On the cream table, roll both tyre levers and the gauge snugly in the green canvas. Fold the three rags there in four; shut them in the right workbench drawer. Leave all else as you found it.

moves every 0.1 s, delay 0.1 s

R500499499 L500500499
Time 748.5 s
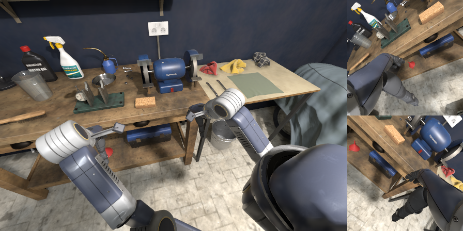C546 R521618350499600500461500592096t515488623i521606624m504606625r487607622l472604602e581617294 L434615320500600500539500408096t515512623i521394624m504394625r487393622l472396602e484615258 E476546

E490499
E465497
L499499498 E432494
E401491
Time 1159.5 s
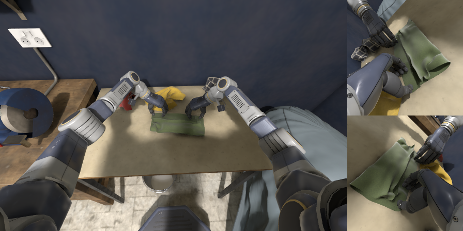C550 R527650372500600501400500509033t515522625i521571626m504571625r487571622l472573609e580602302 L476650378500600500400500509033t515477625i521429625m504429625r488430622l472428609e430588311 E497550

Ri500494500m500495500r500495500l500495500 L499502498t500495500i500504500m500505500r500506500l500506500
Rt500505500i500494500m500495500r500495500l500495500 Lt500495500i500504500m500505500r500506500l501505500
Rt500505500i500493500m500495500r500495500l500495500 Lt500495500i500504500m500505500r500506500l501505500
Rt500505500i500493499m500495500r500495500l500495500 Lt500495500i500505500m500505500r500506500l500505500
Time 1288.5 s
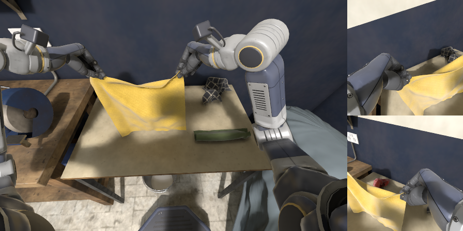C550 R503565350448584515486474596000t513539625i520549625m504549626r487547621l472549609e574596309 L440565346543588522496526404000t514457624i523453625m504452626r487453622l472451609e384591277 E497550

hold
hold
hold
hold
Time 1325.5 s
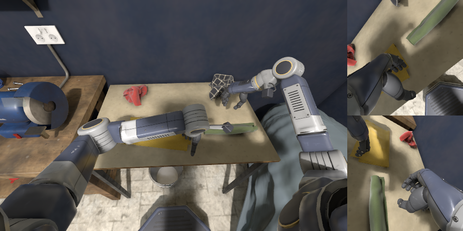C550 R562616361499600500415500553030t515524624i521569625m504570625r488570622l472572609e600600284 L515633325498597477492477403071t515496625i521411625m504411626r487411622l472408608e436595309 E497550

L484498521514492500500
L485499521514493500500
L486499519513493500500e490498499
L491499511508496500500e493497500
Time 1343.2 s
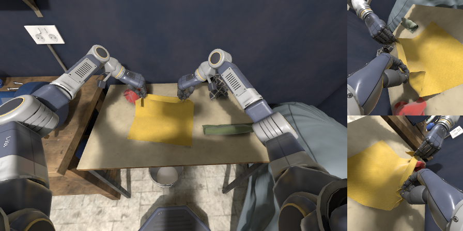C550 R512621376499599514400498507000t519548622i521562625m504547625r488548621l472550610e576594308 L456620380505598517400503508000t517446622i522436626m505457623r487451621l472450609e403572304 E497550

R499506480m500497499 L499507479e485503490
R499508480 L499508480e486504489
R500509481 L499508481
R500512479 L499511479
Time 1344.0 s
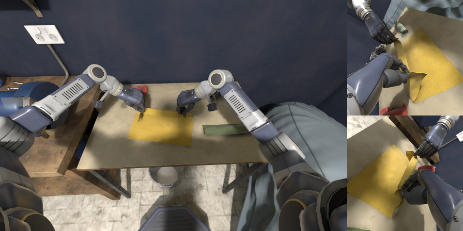C550 R511630360499599514400498508000t519548623i521562625m504546626r488548621l472550610e582607296 L454630363505598518400503508000t517446622i522435626m505457623r487451621l472450609e389578291 E497550

R499515478 L499515477
R499509486 L500509485
L500502495
hold
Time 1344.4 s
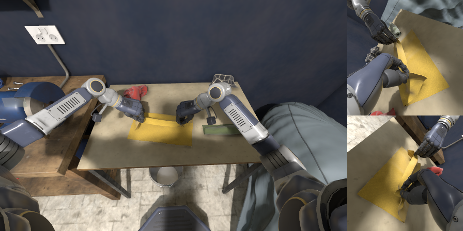C550 R510636353499599514400498508000t519548623i521562625m504546626r488548621l472550610e582612292 L454635356505598518400503508000t517446622i522435626m505457623r487451621l472450609e386581287 E497550

hold
hold
hold
hold
hold
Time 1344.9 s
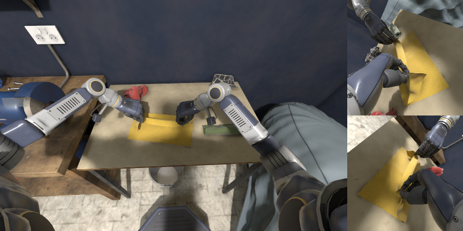C550 R510636353499599513400498508000t519548623i521562625m504546626r488548621l472550610e582611292 L454635356505598517400503508000t517446622i522435626m505457623r487451621l472450609e386581287 E497550

hold
hold
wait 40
R501500491501501500500 L501500494500501500500
R502500483501502501500e506507488 L502501489499502500500
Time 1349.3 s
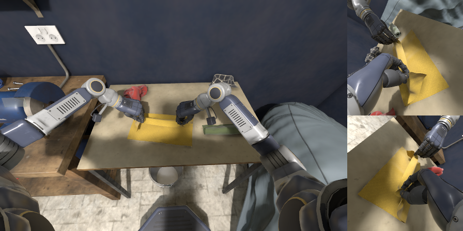C550 R510636352499599514400498508000t519548623i521562625m504546626r488548621l472550610e582612290 L454635356505598517400503508000t517446622i522435626m505457623r487451621l472450609e386582286 E497550

R502500479500503501500 L502502487499503500500
R502500480500503500500 L502502487500503500500
R501502483 L500503487
R499505485 L499504486500501500500e495501493
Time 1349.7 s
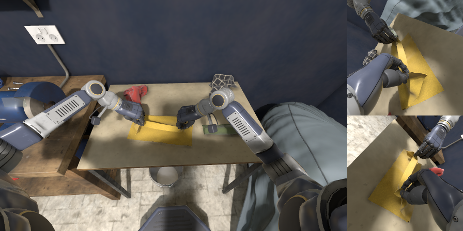C550 R510636344499599514401498512000t519548623i521562625m504546626r488548621l472550610e584616284 L454636351505598517401503512000t517446622i522435626m505458623r487451621l472450609e384583284 E497550

R499506486 L499505486e495501492
R499505486 L499505487e496503492
R499502491 L500503491e498503495
Le499500499
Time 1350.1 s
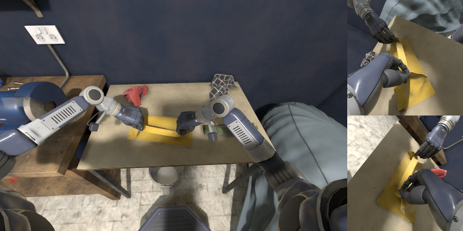C550 R510639339499599514401498512000t519548623i521562625m504546626r488548621l472550610e584619280 L454639345505599516401503512000t517446622i522435626m505458623r487451621l472450609e382584280 E497550

hold
R501500500
R501500499500501500500
hold
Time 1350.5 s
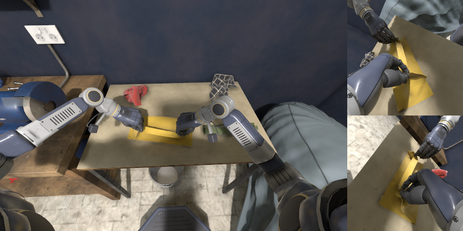C550 R510638338500599514401498512000t519548623i521562625m504546626r488548621l472550610e584619280 L454638345505599516401503512000t517446622i522435626m505458623r487451621l472450609e382583280 E497550

hold
hold
hold
hold
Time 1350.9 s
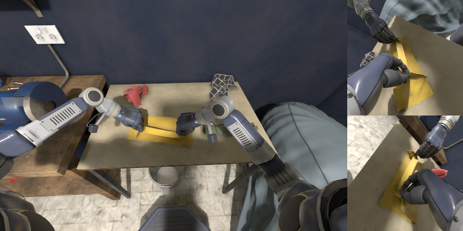C550 R510639338500599514401498513000t519548623i521562625m504546626r488548621l472550610e584619280 L454638345505599516401503512000t517446622i522435626m505458623r487451621l472450609e382583280 E497550

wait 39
R500500499 L500500498
R500504497499500500500 L500504496498500500500
R500509494497500500500 L499509494497500500500
R500512493496500500500 L499512494496500500500
R499512494497499500500 L499512494496500501500
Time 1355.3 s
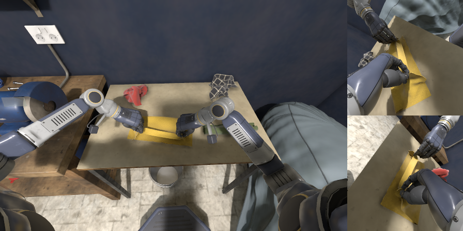C550 R510642337500599510401498513000t519548623i521562625m504546626r488548621l472550610e583620279 L453642343505599512401504512000t517446622i522435626m505458623r487451621l472450609e383585280 E497550

R500510495 L500510494
R500509496499500500500 L500509495
R500508496 L500508496
R500508496 L500507497
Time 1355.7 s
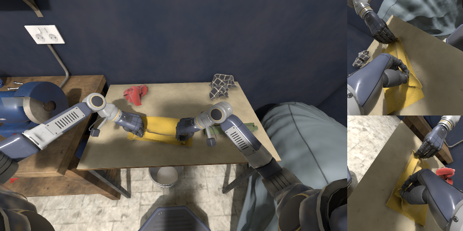C550 R509646335499600508401498512000t519548623i521562625m504546626r488548621l472550610e582622276 L453646342505599510401503512000t517446622i522435626m505458623r487451621l472450609e383587280 E497550

L500505498
hold
R501500499
hold
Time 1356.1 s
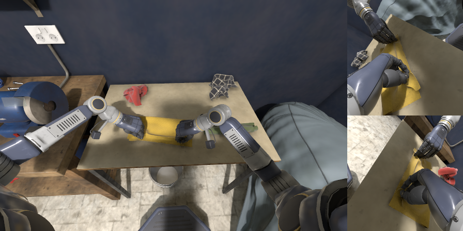C550 R509648335500600508401499512000t519548623i521562625m504546626r488548621l472550610e582623275 L453648341505599510401503512000t517446622i522435626m505458623r487451621l472450609e383588279 E497550

hold
hold
L500499499
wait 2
R502499499t497502499i500495499m500499499r500501501l500501500 L499499499t500490495i499512496m500499500r500499500l500499500
R503499499t497492501i500501499m500509500r499509501l499508501 L497499500t499504500i499505498m499489502r499491501l499492501
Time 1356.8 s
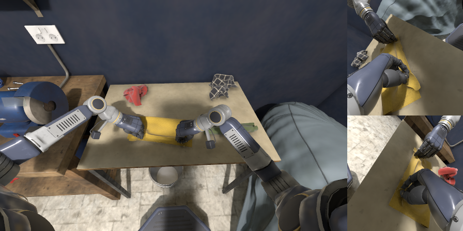C550 R510648334500600508401498512000t519548623i521562625m504546626r488548622l472550609e582623275 L453648341505599510401503512000t517446622i522435626m505458623r487451621l472449609e383588279 E497550

R504500499t497479502i500508500m500520501r499517501l499520501 L496499500t498524503i499495499m499478504r500483501l500484501
R504500499t496472502i500512500m500523501r499527501l500522500 L496500500t499529503i499491500m499471503r500481500l501476500
R504500498t498477501m500521500r501519500l501515499 L497500500t499529502i500490500m500477503r501487499
R504499498501500500500t499488500r501511499l501508499 L497499499t499518500i500494500m500487499r501490499
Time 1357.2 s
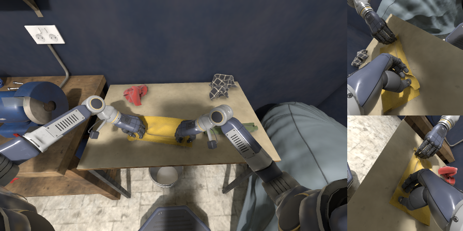C550 R511648334499600508401498512033t515523625i521573625m504569626r487573623l472572610e583623274 L451648342505599510401503512028t516472625i521427625m504431626r487432622l472427610e383588279 E497550

R504499499t500496500m500505499l501505499 L497499499r500493500l500496499
R504500499 L497499500t499504500e500496502
R504500498 L497499500t500501500
R504500498500501500500 L496500500500501500500i500501500
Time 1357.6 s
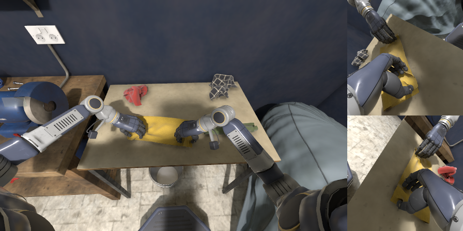C550 R513648334500600509401498512040t515519625i521574625m504574625r488575622l472577609e583623272 L450648342505599510401503512041t515481624i521425625m504426625r487426622l472423609e383587278 E497550

R507499497 L493500499
R509499496 L489499498
R510499495e506500494 L487498498
R511497495 L487497498
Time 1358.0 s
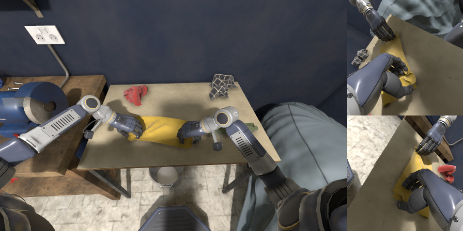C550 R516648333499600509401498513040t515519625i521574625m504574625r488575622l472577609e584624270 L445648342505599510401504513040t515481624i521426625m504426625r487426622l472423609e382587276 E497550

R512487497 L488487500
R512477497 L489477500e495487499
R512472496 L489472500e494483499
R510474496 L490473500e495486499
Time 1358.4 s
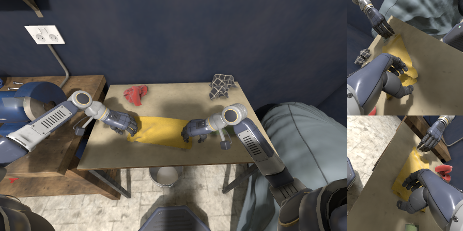C550 R521640331499600510401498513040t515519625i521574625m504574625r488575622l472577609e588622270 L440640342505599510401504513040t515481624i521426625m504426625r487426622l472423609e379583275 E497550

R506484498 L494484499
R502494499 L498495499
L500499500
hold
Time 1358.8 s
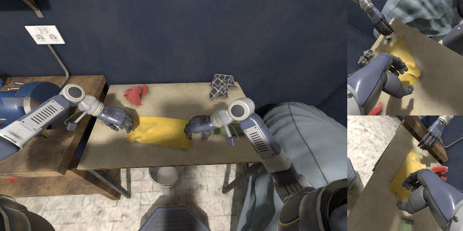C550 R523635331500600509401498513040t515519625i521574625m504574625r488575622l472577609e589620272 L438636342505599510401504513040t515481624i521426625m504426625r487426622l472423609e378581275 E497550

hold
R516497503499501501500 L504500505499500501500
R532494507498502501500 L507501511498500501500
R539493509498502500500 L508501514497500501500
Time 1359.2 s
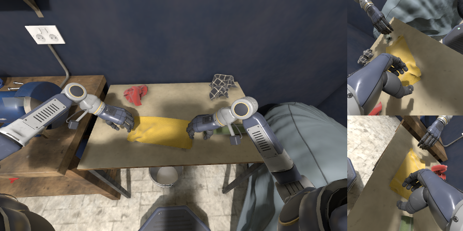C550 R531634333499600508401498515040t515519625i521574625m504574625r488575622l472577609e591619271 L440636345504600508401503513040t515481624i521426625m504426625r487425622l472423609e380581278 E497550

R538493509497502500500 L508502514497500501500
R537493509497502500500 L508502514498500502500
R536493509498502499500e514487502 L507501514498500502500
R537493509498502499500e515486503 L507501514498500501500
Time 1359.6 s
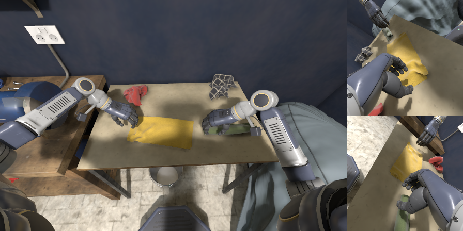C550 R546632337499600504402499518040t515519625i521574625m504574625r488575622l472577609e596615270 L443637351502600504401501513040t515481624i521426625m504426625r487425622l472423609e385580286 E497550

R537492509497502500500e512487503 L507501514498500501500e514495519
R537492509497502500500e511487504 L507501514498499501500
R534493509498502500500e510487504 L507501512498499501500
R521496505 L504501507498500501500
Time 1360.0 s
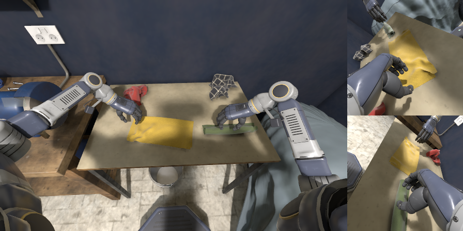C550 R563628341499600500402499521040t515519625i521574625m504574625r488575622l472577609e601609271 L446638357500600500401500512040t515481624i521426625m504426625r487425622l472423609e391578293 E497550

hold
hold
hold
hold
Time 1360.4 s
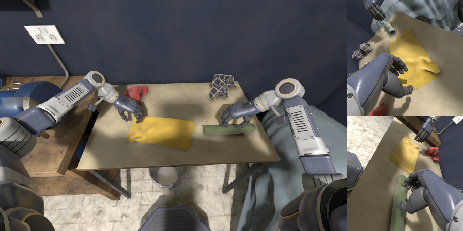C550 R563628341499600500402499521040t515519625i521574625m504574625r488575622l472577609e602609271 L446638358500600499401500512040t515481624i521426625m504426625r487425622l472423609e392578295 E497550

hold
R499500499
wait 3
L502506498t500497500i500501500r500502500l500502500
L504514498t501491499i500504500m500501500
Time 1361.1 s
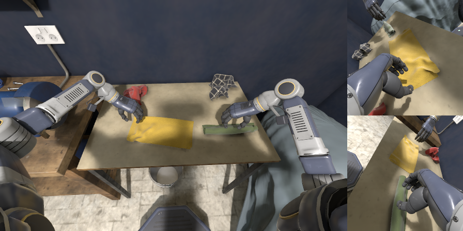C550 R563628341499600500402499521040t515519625i521574625m504574625r488575622l472577609e602609271 L446639358500600499401500512040t515481624i521426625m504426625r487426622l472423609e392579294 E497550

L504517499501500500500t500496500i500501500m500500501
L504517499t500491498i500505499m500503500
L505517498t499504500i500499500m500501500
L504515498t500504501m500501500
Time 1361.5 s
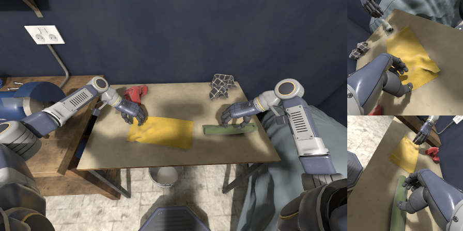C550 R563628341499600500402499521040t515519625i521574625m504574625r488575622l472577609e602609271 L448645358500600500401500512030t515473623i521430625m504428625r487427622l472425609e394583294 E497550

L502509499
hold
hold
hold
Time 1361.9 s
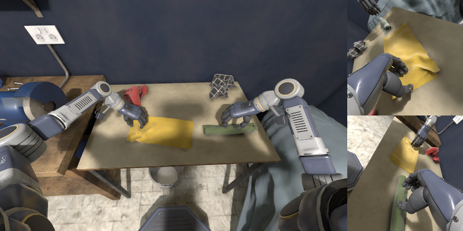C550 R563628341499600500402499521040t515519625i521574625m504574625r488575622l472577609e602609271 L449649358500600500401500512036t515479625i521428625m504428625r487427622l472425609e395585295 E497550

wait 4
Lt500494500i500504500m500505500r500505500l500505500
hold
Lt500494500i500504500m500505500r500505500l500505500
Lt500495500i500504500m500505500r500505500l500505500
Lt500495500i500504500m500505500r500505500l500505500
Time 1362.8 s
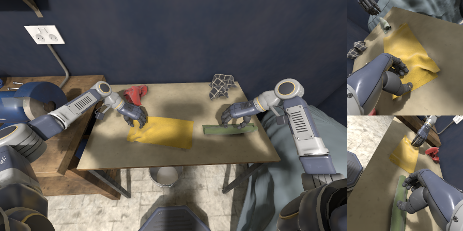C550 R563628341499600500402499521040t515519625i521574625m504574625r488575622l472577609e602609271 L449649358500600500401500512024t515472625i521432625m504434625r487433622l472431609e395585295 E497550

Lt500495500i500504500m500505500r500505500l500505500
Lt500495500i500504500m500505500r500505500l500505500
Lt500495500i500504500m500505500r500505500l500505500
Lt500495500i500504500m500505500r500505500l500505500
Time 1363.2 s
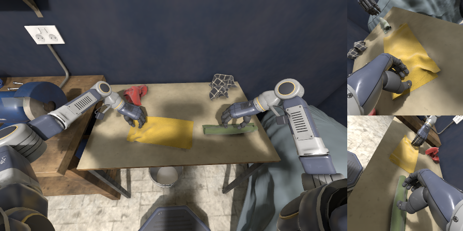C550 R563628341499600500402499521040t515519625i521574625m504574625r488575622l472577609e602609271 L449649358500600500401500512012t516466625i521437625m504440625r487440622l472437609e395585295 E497550

Lt499495500i500504500m500505500r500505500l500505500
Lt499495500i500504500m500505500r500505500l500505500
Lt500494500i500505500m500505500r500505500l501505500
Lt500493500i500505500m500505500r500505500l501505500
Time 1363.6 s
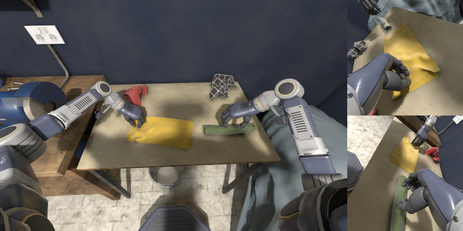C550 R563628341499600500402499521040t515519625i521574625m504574625r488575622l472577609e602609271 L449649358500600500401500512001t515460625i521442625m504446626r487446622l472444609e395585295 E497550

L499501499t500494500i500505500m500505500r500505500l500505500
Lt500495499i500505500m500506500r500506500l500505500
L500501499i500506500r500504500l500505500
Li500507499
